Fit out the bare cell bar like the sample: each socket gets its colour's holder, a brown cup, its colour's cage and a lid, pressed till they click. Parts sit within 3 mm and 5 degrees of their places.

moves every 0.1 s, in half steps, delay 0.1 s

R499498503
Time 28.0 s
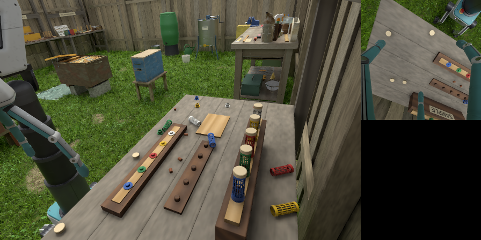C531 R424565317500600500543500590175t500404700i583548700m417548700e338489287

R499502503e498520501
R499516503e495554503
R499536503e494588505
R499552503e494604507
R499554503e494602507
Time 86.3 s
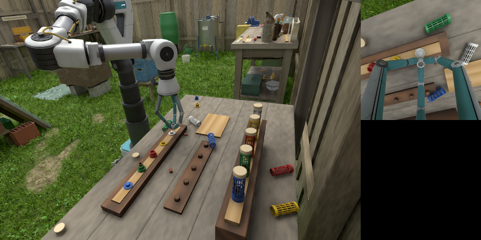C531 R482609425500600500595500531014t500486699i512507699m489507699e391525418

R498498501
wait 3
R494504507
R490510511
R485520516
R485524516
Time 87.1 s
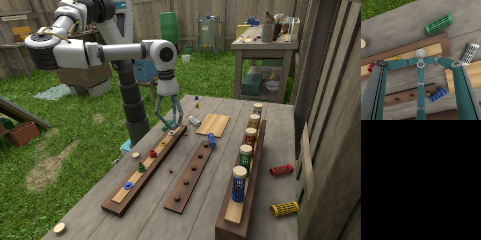C531 R481610426500600500595500531014t500486699i512507699m489507699e390525418

R488526512
R493524508
R495522504
R497524503
R499528503t500510497i489493496
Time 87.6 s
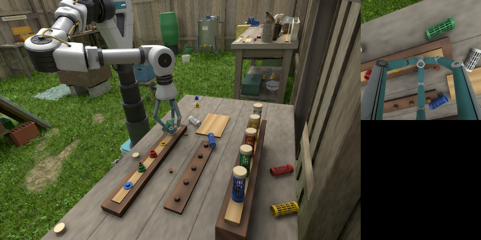C531 R479615427500600500595500531014t500486699i512507699m489507699e389527418

R499534503
R498538501
R498538501
hold
hold
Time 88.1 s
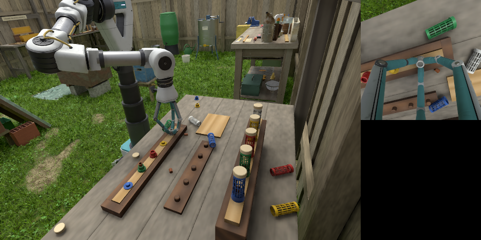C531 R480617427501600500595500531014t500485699i512505698m489506699e390528419

hold
R496514502t500508498i491496498m509495497
R496500502t500503499i497499499m503498499
R496498502t500499500i501500500m499500500
Rt500498500i501500500m499500500
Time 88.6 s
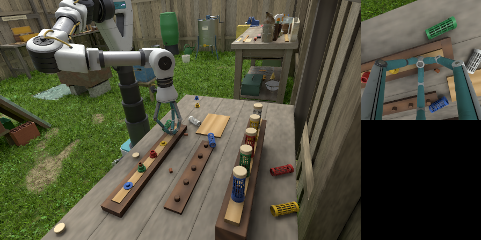C531 R479617427500600500595500531015t500485699i512506698m489507699e390528419

Rt500498500i501500500m498501500
R497494503t500498500i501501500m498501500
R497486503t500497500i502501500m497501500
R500476504i502501500
R507462519m497502500
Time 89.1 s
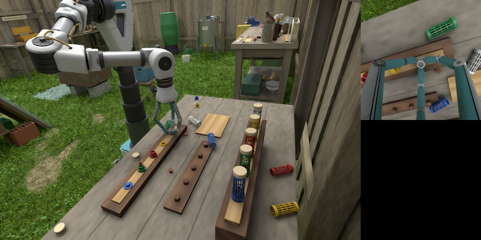C531 R479616427500600500595500531023t500481699i515508698m485508699e389527418

R518454540i501502501e516486497
R538462577t500499500i502502501
R555476611m499501501
R566494639
R573500654
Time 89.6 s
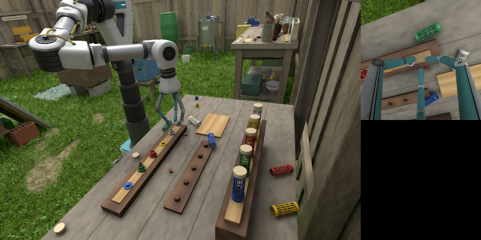C531 R485610439500600500595500531028t500479699i518510699m482510699e398529420

R576504661
R577504663e615542548
R577506663e618538556
R579506662e620534564
R575508659
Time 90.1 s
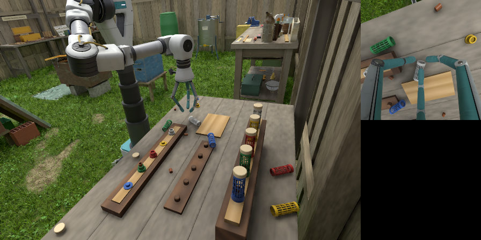C531 R500611469500600500595500531028t500479699i518510699m482511700e421537429

R572506652
R560504625
R543502593
R523500555
R511500528
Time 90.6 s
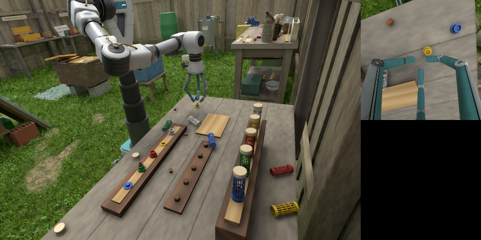C531 R513613493500600500595501531028t500479699i518510699m482511700e438542442

hold
hold
hold
R494510507
R490526511
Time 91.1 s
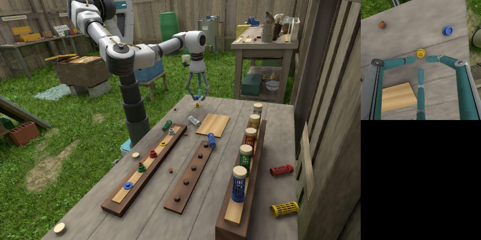C531 R514613495500600500595500531028t500479699i518510699m482511700e439542443

R484542514
R484550514
R490544511
R494534507t500502501i498499501m503498500
Rt500504501i497498501m505497500
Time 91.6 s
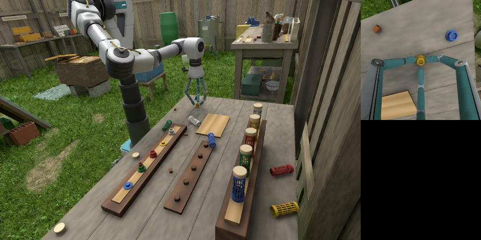C531 R512621497500600500595500531027t500480699i517510699m483510700e437546444

Rt500505500i496498500
Rt500506500i495497500m505497500
Rt500506500i495497500m505497500
Rt500501500i499500500m501499500
Rt500504498i494497497m506496497
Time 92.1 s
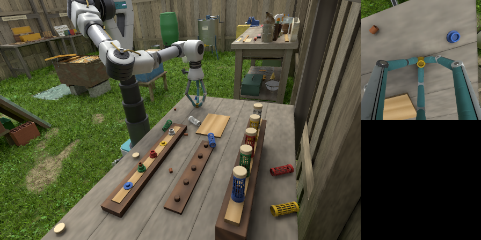C531 R511623497500600500595500531017t500485700i513508701m488507700e437547444

Rt500509496i488494495m511493495
Rt500510496i487492495m513493495
R499492503
R497484499m512493495
R492464482
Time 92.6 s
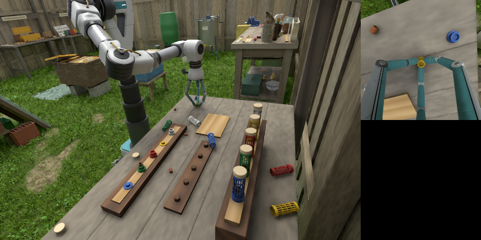C531 R511622497500600500595500531014t500487699i512507699m489507699e437547444

R482444460m512492495
R469424428e457454440
R458416405e438444427
R450422382e420442422
R443440368e406446424
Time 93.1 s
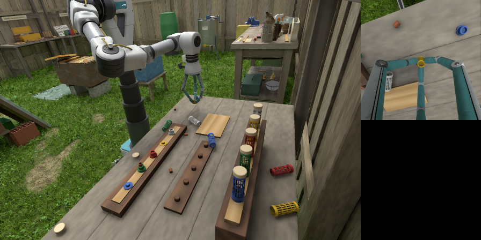C531 R506610484500600500595500531014t500487699i512507699m489507699e429539434

R439462358
R437480353
R435492349
R434498348
R435502345
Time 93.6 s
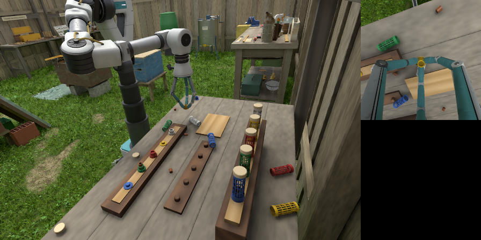C531 R494605455500600500595500531014t500487699i512507699m489507699e408531422

R433506346
R435508345e407460475
R434510348
R435510349
R439510358
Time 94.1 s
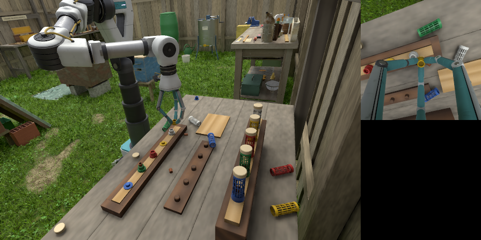C531 R481607425500600500595500531014t500487699i512507699m489507699e390524417

R450508387
R464506417
R478502453
hold
hold
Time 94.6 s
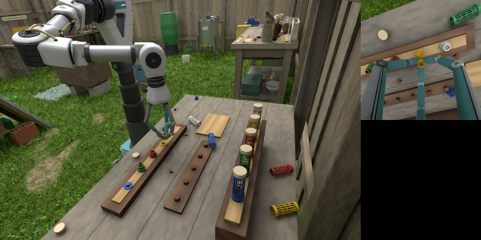C531 R474609408500600500595500531014t500487699i512507699m489507699e383522417

hold
hold
hold
R494502507
R490510511
R486520513
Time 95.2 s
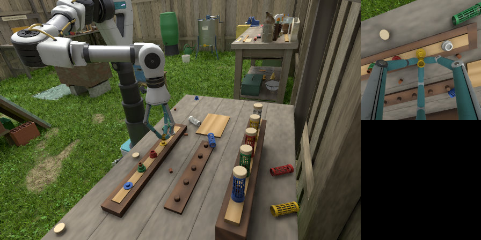C531 R473610408500600500595500531014t500487699i512507699m489507699e383522417

R486526513
R490526511
R493522510
R496522506
R500524504
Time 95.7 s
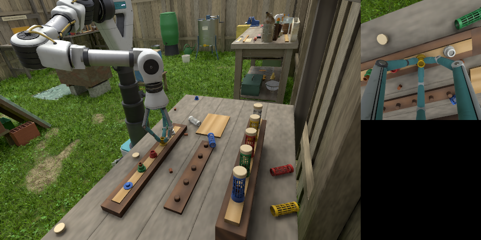C531 R472614410500600500595500531014t500487699i512507699m489507699e382523417

R499528503
R499534503
R499536503t500509498i487492495m511494496
R499536503t500510498i488493496m511493496
hold
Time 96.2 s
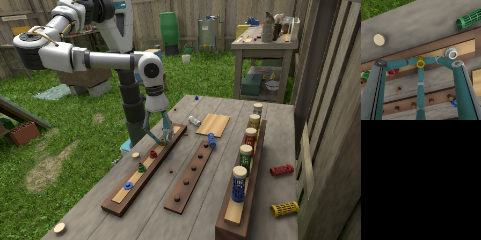C531 R472617410500600500595500531014t500485699i513506699m489506699e382524418

hold
hold
R496514502t500505499i494497498m506497498
R496500502t500500501i500500501m500500501
R497496503t500499500i501500500m499500500
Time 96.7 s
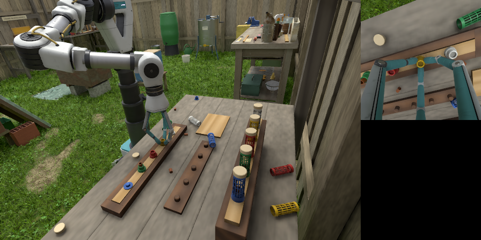C531 R472617410500600500595500531015t500485699i513507698m489506699e382524418

Rt500498500i502501500m498501500
Rt500498500i502501500m498501500
R497494503t500497500i502501500m498501500
R499486503500500500500t500497500i502501500m497501500
R500476504t500499500m497501500
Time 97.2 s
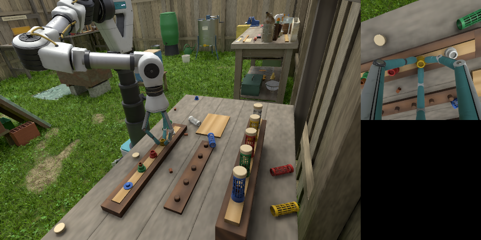C531 R471617410500600500595500531023t500481699i516508699m486508699e382524417

R507460519500498500500t500499500i502501500m497502500
R515452542500494500500e509484496
R529460581500486500500i501501501m498502501
R544476619500480500500
R554492647500476500500t500499500
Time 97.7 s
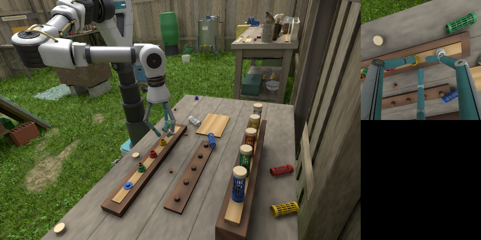C531 R475610419500600500593500536028t500480699i518510700m482510700e385523417

R561498661500474500500
R564500667500474500500
R563502671500474500500e594540523
R563504671500474500500e602540530
R563504671500472500500e607538537
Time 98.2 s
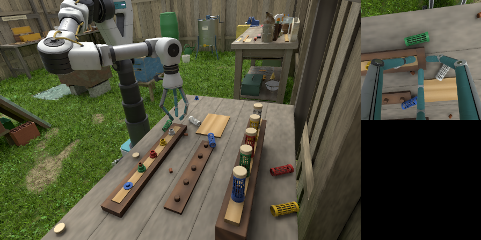C531 R488611451500600500586500552029t500479699i518510700m482510700e402531421

R563502669500472500500e611540546
R563502669500472500500e615538553
R563504669500474500500e617536563
R563504671502474499500
R563504671502474499500
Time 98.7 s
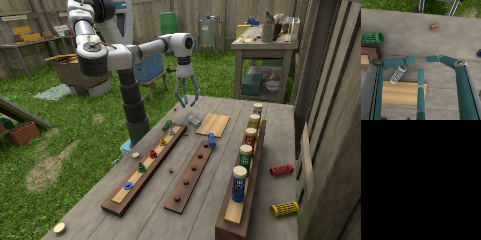C531 R500612483499600500575501566029t500479699i518510700m482510700e425538432

R563502671501472497500
R562502668499472498500
R558502658499474498500
R548502632499480498500
R534500597500486500500
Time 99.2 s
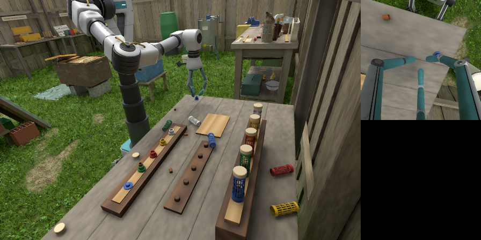C531 R513613514500600500562500578029t500479699i518510700m482510700e447543450

R520500557
R509498529
hold
hold
hold
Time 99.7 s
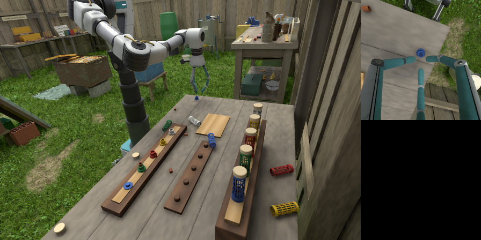C531 R515613521500600500559500580029t500479699i518510700m482510700e451543455

R493512503499498498500
R486526504
R482544504
R480552505
R486546502
R490534502t500502501i497499500m503498500
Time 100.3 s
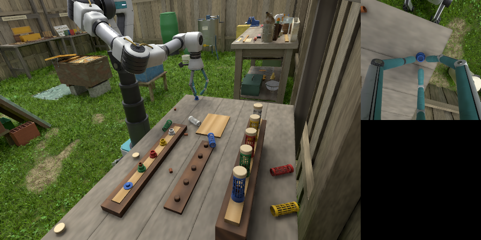C531 R513619521500600500559500581029t500479699i518510700m482510700e449547455

R496520502t500504501i495498500m505497500
Rt500505500i495497500
Rt500506500i495497500m505497500
Rt500506500i495497500m505497500
Rt500502499i498499499m502499499
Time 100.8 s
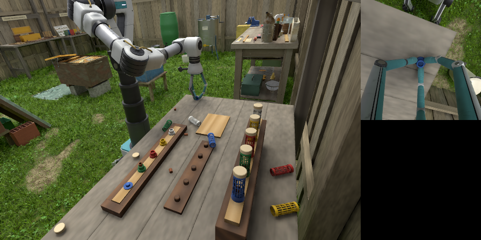C531 R512623521500600500559500581017t500485700i513507700m487507700e448548456

Rt500505497i492495496m507496496
R499498503t500509496i487492494m513493494
hold
R498492501t500509497e503490492
R496484495
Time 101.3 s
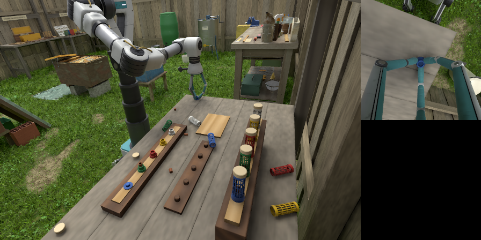C531 R512623521500600500559500581014t500486699i511507699m488507699e448548455

R489472472
R479462444
R465458404
R451456375
R444458354
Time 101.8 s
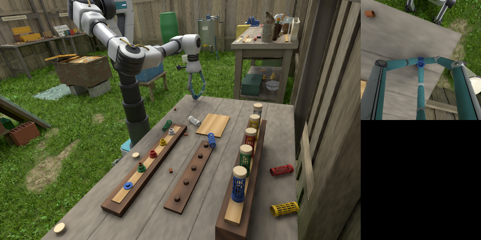C531 R509617511501600500559500581014t500486699i512507699m489507699e441543445

R441456344
R441458342501500502500
R441456342
R439458343
R440458341e380438432
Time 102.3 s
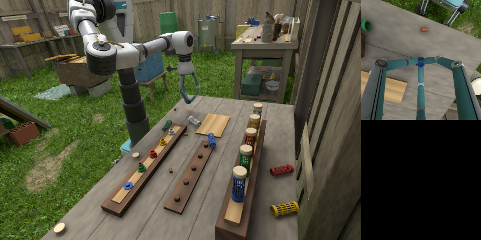C531 R497610481501600500559499581014t500486699i512507699m489507699e419534427

R440458341e382436440
R440458341e384436450
R440466341
R439474339
R439484339
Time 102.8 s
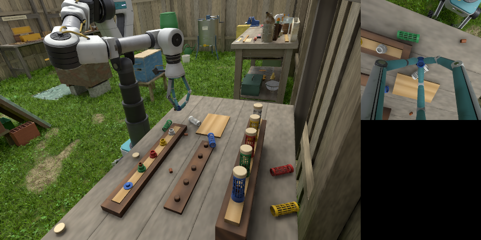C531 R485603450500600501559499581014t500486699i512507699m489507699e397523418

R438492337498500501500
R438494337
R438496337
R438496337
R438498337e448470497
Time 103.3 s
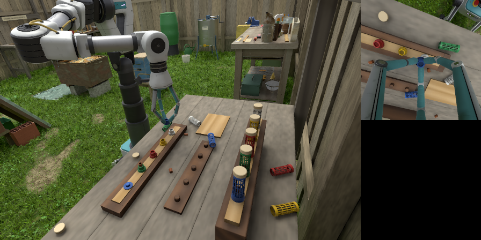C531 R474601418500600501559500581014t500486699i512507699m489507699e381517416

R436502338
R438506337
R439514339
R439522339
R439528343
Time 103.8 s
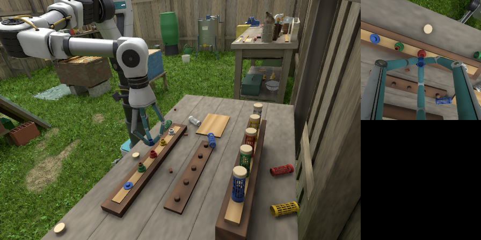C531 R462603386500600501559499581014t500486699i512507699m489507699e376514416

R443530352
R452524381
R464518413497500499500
R479508450
Ri487493495m511493496
